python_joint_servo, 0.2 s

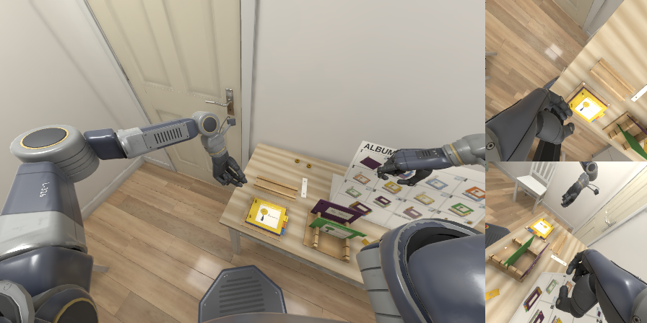R joints 102 89 -86 76 124 -90 -85, 324 -509 240, 0 0 -100, 49 87 0, 13, tips 17 27 107, 18 67 108, 6 43 74, -10 40 66, -21 39 60. L joints 17 89 -99 77 115 -77 105, 417 -48 188, -59 -64 -49, -28 -40 87, 11, tips 15 -34 124, 23 -60 125, 6 -60 126, -10 -40 66, -22 -39 60. Torso joints 619. Base. Camera 109 -11 675, 63 -8 -77, -13 -99 0
right.servo_j([1.773, 1.548, -1.504, 1.325, 2.172, -1.575, -1.486])
right.gripper.move(0.013)
right.move_thumb(0.017, 0.027, 0.107)
right.move_index(0.018, 0.067, 0.108)
right.move_middle(0.006, 0.043, 0.074)
right.move_ring(-0.010, 0.040, 0.066)
right.move_little(-0.021, 0.039, 0.060)
left.servo_j([0.294, 1.559, -1.734, 1.341, 2.014, -1.338, 1.836])
left.gripper.move(0.011)
left.move_thumb(0.015, -0.034, 0.124)
left.move_index(0.023, -0.060, 0.125)
left.move_middle(0.006, -0.060, 0.126)
left.move_ring(-0.010, -0.040, 0.066)
left.move_little(-0.022, -0.039, 0.060)
torso.move(0.619)
base.move(0.000, 0.000, 0.000)

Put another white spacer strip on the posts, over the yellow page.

right.servo_j([1.772, 1.545, -1.506, 1.315, 2.171, -1.578, -1.493])
right.move_index(0.018, 0.066, 0.108)
left.servo_j([0.287, 1.559, -1.734, 1.339, 2.013, -1.338, 1.839])
left.gripper.move(0.012)
left.move_index(0.024, -0.061, 0.125)
left.move_little(-0.021, -0.039, 0.059)
base.move(0.000, -0.006, -0.038)
